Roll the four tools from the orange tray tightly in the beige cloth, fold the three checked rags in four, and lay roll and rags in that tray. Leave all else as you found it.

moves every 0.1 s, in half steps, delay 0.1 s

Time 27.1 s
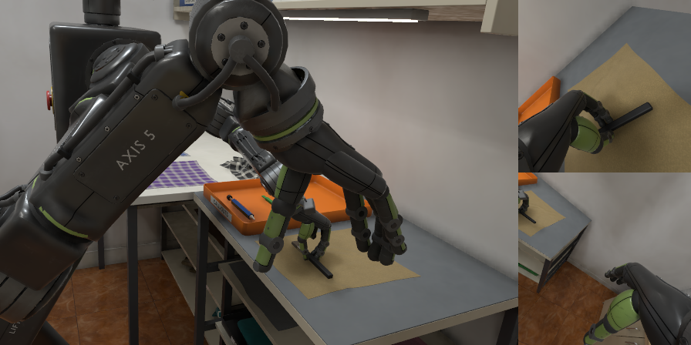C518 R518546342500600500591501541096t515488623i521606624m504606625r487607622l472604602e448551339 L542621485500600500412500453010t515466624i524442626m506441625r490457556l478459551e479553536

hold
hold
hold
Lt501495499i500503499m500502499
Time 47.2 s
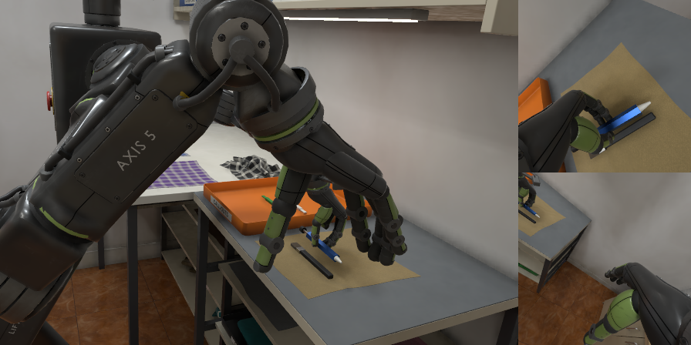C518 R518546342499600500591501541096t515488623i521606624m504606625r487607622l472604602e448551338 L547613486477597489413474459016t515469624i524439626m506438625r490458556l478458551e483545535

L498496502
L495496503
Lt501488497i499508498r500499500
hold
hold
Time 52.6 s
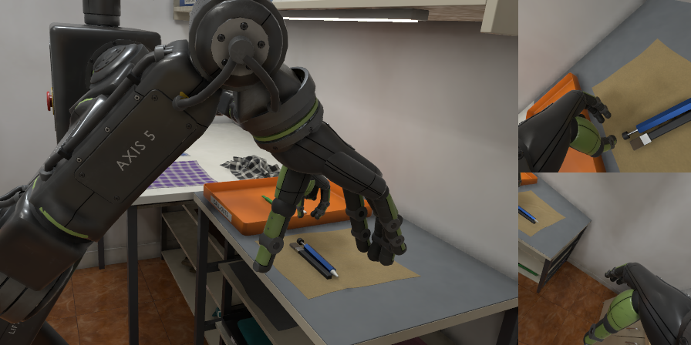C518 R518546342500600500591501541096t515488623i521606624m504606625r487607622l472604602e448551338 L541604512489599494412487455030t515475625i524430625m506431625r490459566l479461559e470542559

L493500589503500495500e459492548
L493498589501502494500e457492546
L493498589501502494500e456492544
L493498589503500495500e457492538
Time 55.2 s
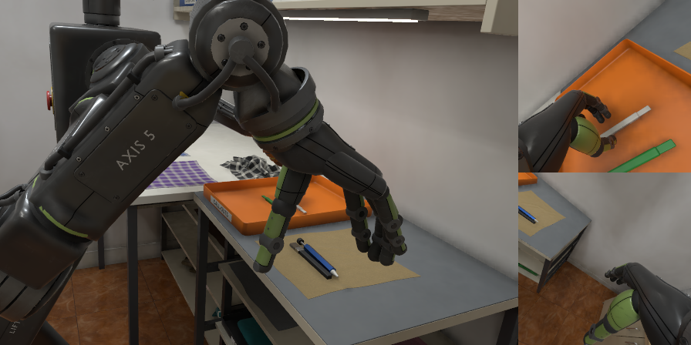C518 R518546342500600500591501541096t515488623i521606624m504606625r487607622l472604602e448551338 L537617573500600500411500455030t515475625i524430625m506431625r490459566l479461559e444543579

L500516502
L500512502
L500508502
L498502502
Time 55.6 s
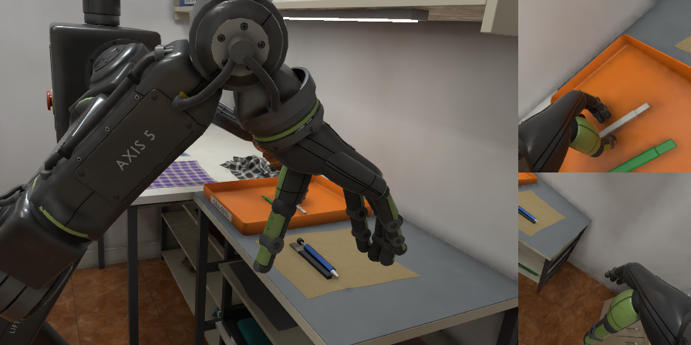C518 R518546342500600500591501541096t515488623i521606624m504606625r487607622l472604602e448551338 L537621574500600500411500455030t515476625i524430625m506431625r490459566l479461559e445545578

hold
Lt500500499
hold
Lt500494500i500505500m500505500
Lt500496500
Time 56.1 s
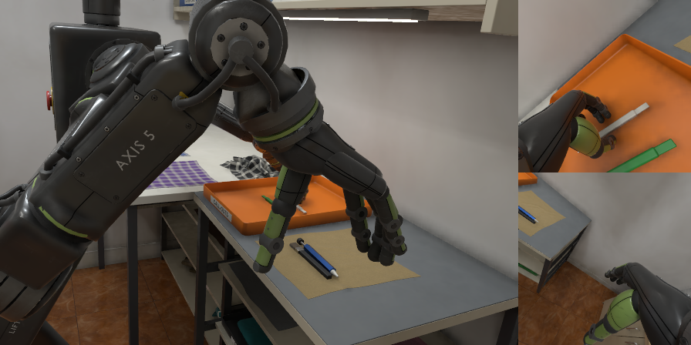C518 R518546342500600500591501541096t515488623i521606624m504606625r487607622l472604602e448551338 L537621574500600500411500455028t515475624i524431625m506432625r490459566l479461559e445545578

Lt500496500i500505500m500505500
Lt500495500i500505500m500505500
Li500505500m500505500
Li500505500m500505500
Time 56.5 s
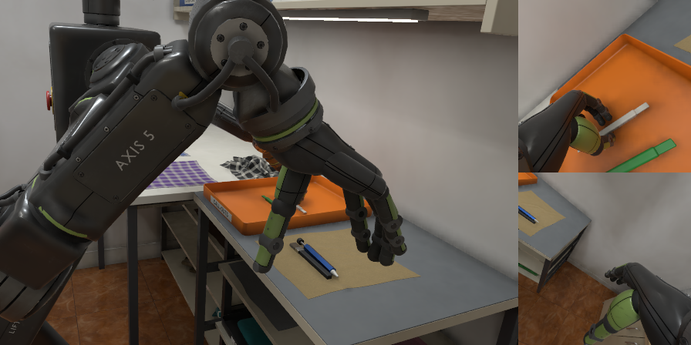C518 R518546342500600500591501541096t515488623i521606624m504606625r487607622l472604602e448551338 L537621574500600500411500455016t515470625i524438625m506439626r490459566l479461559e445545578

Lt500495500i500505500m500505500
Lt500495500i500505500m500505500
Lt500494500i500506500m500505500
Lt500499500i499506500m500500499
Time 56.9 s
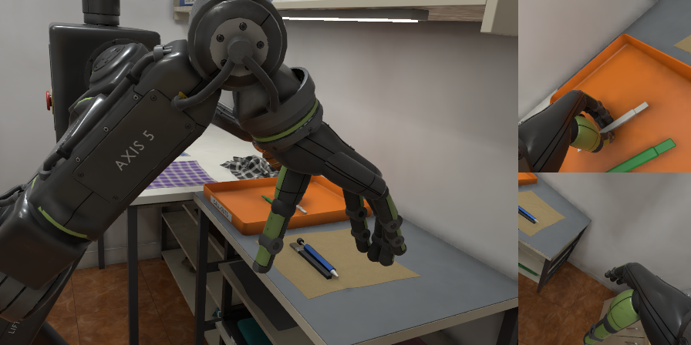C518 R518546342500600500591500541096t515488623i521606624m504606625r487607622l472604602e448551338 L537621573500600500411500455010t515468625i524443626m506443626r490459566l479461559e445545578

Lt500494498i499502499m500502498
Lt501489497i498503498m500504498r500500498l500500498
Lt501486496i499504498m500505498r500500497l501500497
hold
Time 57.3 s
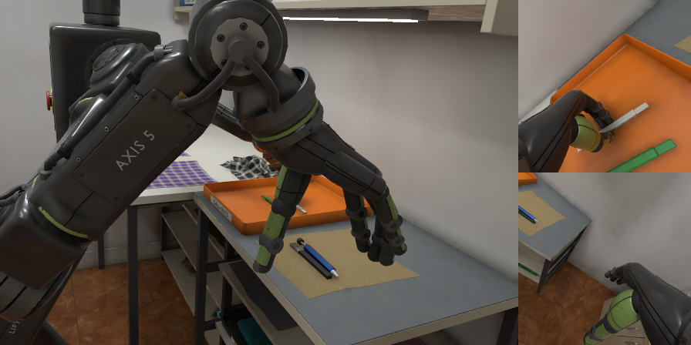C518 R518546342500600500591501541096t515488623i521606624m504606625r487607622l472604602e448551338 L537621573500600500411500455008t515467625i524443626m506444625r490459564l479461558e445545578

Li499506498m500506498r500500497l501499497
Lr500500497
hold
Li499505498r500500497l500500498
hold
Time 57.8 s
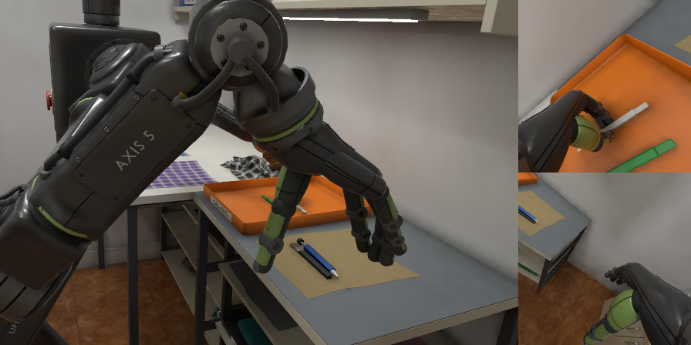C518 R518546342500600500591501541096t515488623i521606624m504606625r487607622l472604602e448551338 L537621574500600500411500455008t515466625i524444626m507444626r491459560l479460554e445545578

hold
L498498502r499499498l500499498
L498496502
L500492502
L500488502r500499498l500499499
L500484500e501486504
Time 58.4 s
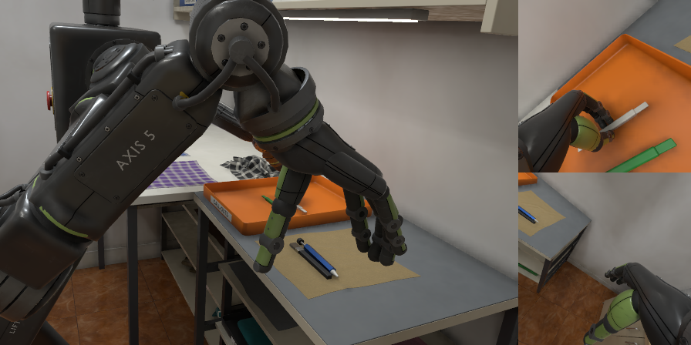C518 R518546342499600500591501541096t515488623i521606624m504606625r487607622l472604602e448551338 L537620574500600500411500455008t515466625i524444626m507444626r490459557l479459552e444545578

L498484500
L498484500
L498486502
L500486502
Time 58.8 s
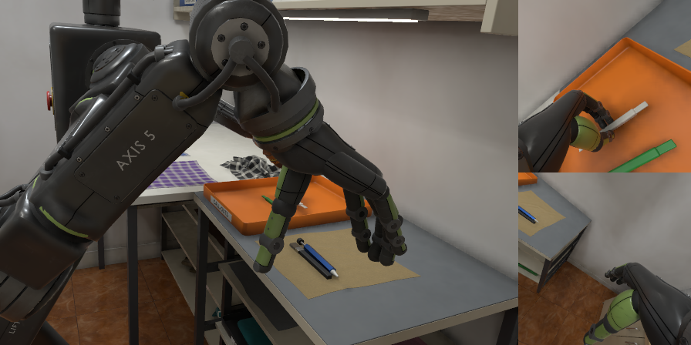C518 R518546342499600500591501541096t515488623i521606624m504606625r487607622l472604602e448551338 L537618573500600500411500455008t515466625i524444626m507444626r490458556l478458551e444543579

L498488502
L498490502
L498492502
hold
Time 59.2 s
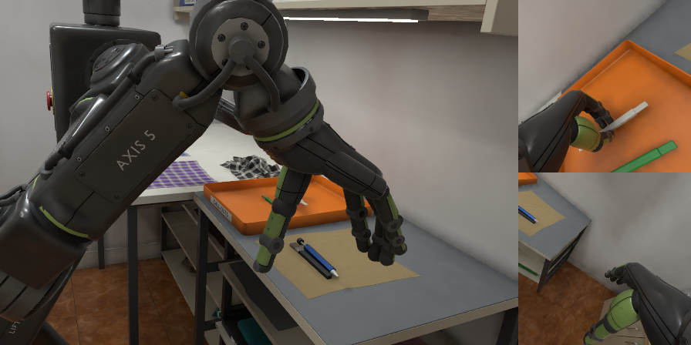C518 R518546342499600500591501541096t515488623i521606624m504606625r487607622l472604602e448551338 L537615574500600500411500455008t515466625i524444626m507444626r490458556l478458551e444541580

hold
hold
L498492498
L497482493
L499470487
